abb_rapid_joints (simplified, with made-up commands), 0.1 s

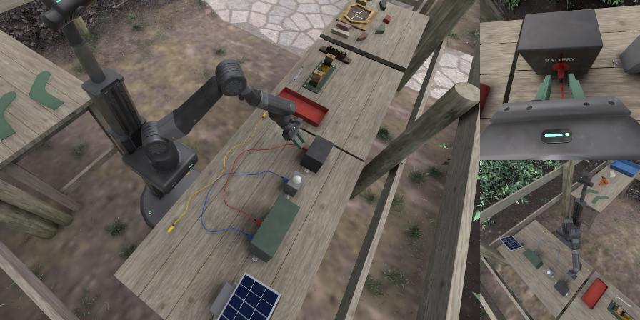R joints -49 57 63 117 -38 -89, 595 478 73, 76 5 -64, 6 -100 0, 34. Torso joints 482. Base. Camera 667 -315 1087, -24 44 -86, 83 56 5
MoveAbsJ [-49.2,57.4,63.5,116.8,-37.7,-89.1], v10, fine, tool0;
g_MoveTo 33.5;
Set_torso [481.6];
Set_base [0.0,0.0,0.0];

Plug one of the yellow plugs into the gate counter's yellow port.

MoveAbsJ [-52.0,52.7,73.0,103.6,-29.9,-79.9], v600, fine, tool0;
Set_base [0.1,0.0,0.0];
